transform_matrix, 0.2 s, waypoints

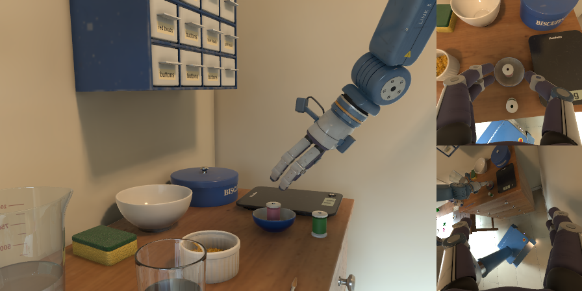R 561 -190 389, 23 64 -73, 58 -69 -43, 126, tips 0 -75 146, 12 74 147, -12 74 147. L 603 315 106, 48 43 -76, 59 -81 -8, 51, tips 0 35 145, 12 -34 146, -12 -33 146. Camera -3 695 271, 92 -36 -15, -37 -93 -2
right matrix: 0.783 0.580 0.227 0.561 0.328 -0.694 0.641 -0.190 0.529 -0.428 -0.733 0.389; gripper: 0.126; thumb: 0.000 -0.075 0.146; index: 0.012 0.074 0.147; middle: -0.012 0.074 0.147
left matrix: 0.649 0.588 0.483 0.603 0.410 -0.805 0.428 0.315 0.641 -0.080 -0.764 0.106; gripper: 0.051; thumb: 0.000 0.035 0.145; index: 0.012 -0.034 0.146; middle: -0.012 -0.033 0.146

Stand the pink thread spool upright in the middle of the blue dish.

right matrix: 0.783 0.578 0.230 0.562 0.325 -0.695 0.642 -0.190 0.531 -0.427 -0.732 0.389
left matrix: 0.654 0.587 0.478 0.587 0.406 -0.805 0.433 0.299 0.638 -0.089 -0.765 0.135; gripper: 0.063; thumb: 0.000 0.043 0.145; index: 0.012 -0.041 0.146; middle: -0.012 -0.041 0.146
